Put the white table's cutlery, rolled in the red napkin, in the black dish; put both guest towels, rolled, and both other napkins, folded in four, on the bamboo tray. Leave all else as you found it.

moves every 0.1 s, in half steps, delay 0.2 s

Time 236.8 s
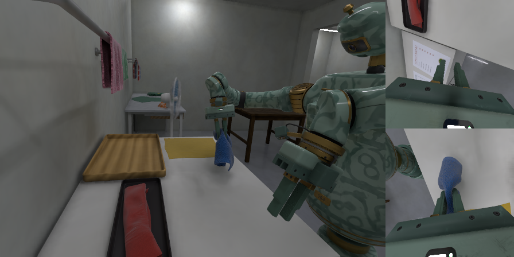C516 R533563442516596478402514487015e563532512 L543563331459591490588542520022e595493274

hold
hold
hold
R501498498
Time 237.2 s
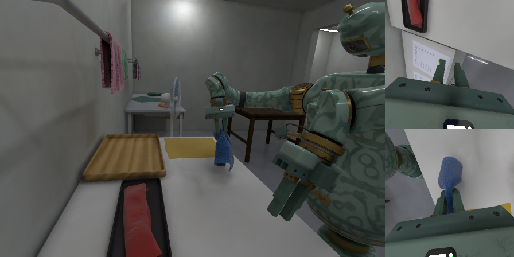C516 R533563442516596478402514487015e563532512 L543563331459591490588542520022e596493274

R502498496 B500499500
R502498496 B500498500
R503500495 B500497500
R502500492 B500496500
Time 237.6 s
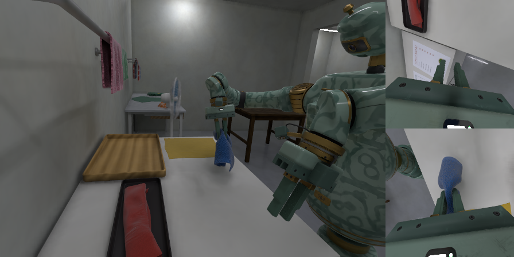C516 R533563442516596478402514487015e562532512 L543563332459591490588542520022e595493275

R503498490 B500495500
R504498489 B500494500
R503500486 B500493500
R504500484 B500492500
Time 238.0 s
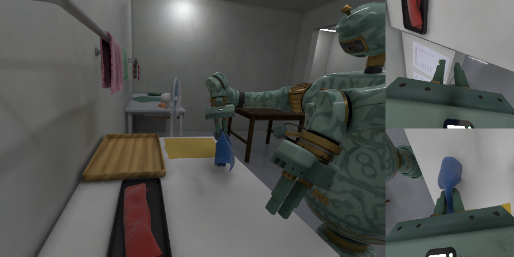C516 R533563442516596478402514487015e561532513 L542563333459591490588542520022e595493277

R504498484 B500491500
R505498482 B500490500
R507500479 B500489500
R505500478 B500488500
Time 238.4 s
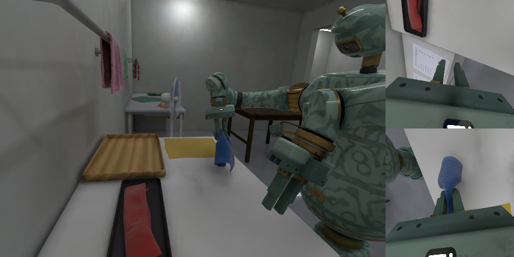C516 R533563442516596478402514487015e558532514 L542563337459591490588542520022e594493280

R506498476 B500488500
R507498474 B501487500
R507498474 B501487500
R505500473 B500486500
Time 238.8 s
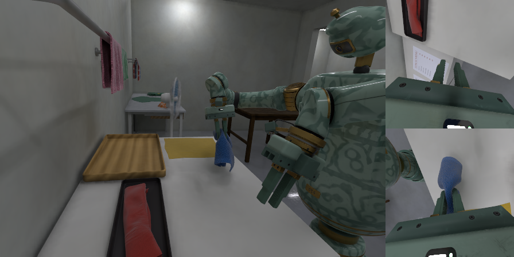C516 R533563442516596478402514487015e553533516 L540563342459591490588542520022e593493286

R506500472 B500485500
R509498471 B500485500
R507498470 B500485500
R507498467e482510474 B500484500
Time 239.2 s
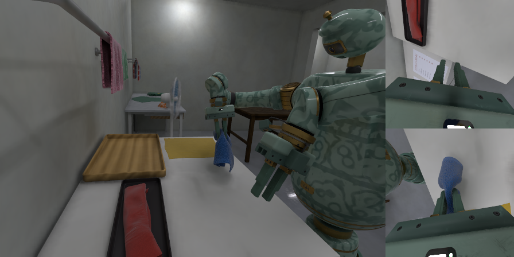C516 R533563442516596478402514487015e548534518 L539563348459591490588542520022e591493292

R508500468 B500483500
R508500468 B500483500
R508498468 B500483500
R508498468 B501483500
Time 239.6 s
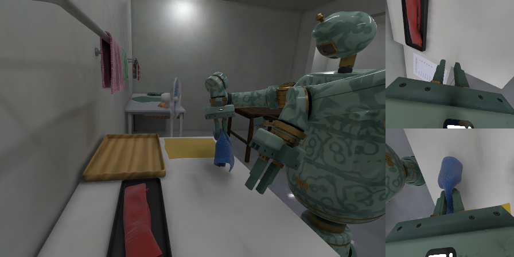C516 R533563442516596478402514487015e543535519 L537563355459591490588542520022e590493299

R509498466 B501483501
R508500468498498499500 B500483501
R509500466 B500483500
R509498466 B500483500
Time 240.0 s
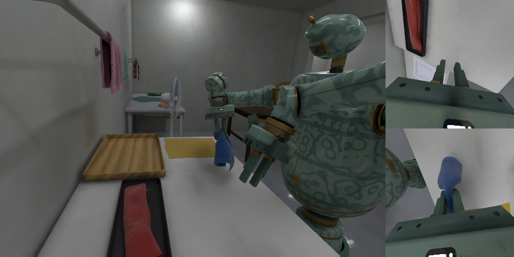C516 R533563442517596478402514487015e537535521 L535563362459591490588542520022e588493306

R507498467 B500483500
R508498468 B500483500
R510500469 B500484500
R507500470e489506469 B500484500
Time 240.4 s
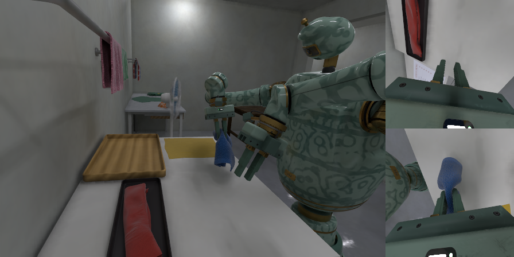C516 R533563442517596478402514486015e532535521 L534563369459591490588542520022e586493313

R507498470e489506469 B500484500
R507498470e490504472 B501485500
R508498473 B501486500
R506498472 B500486500
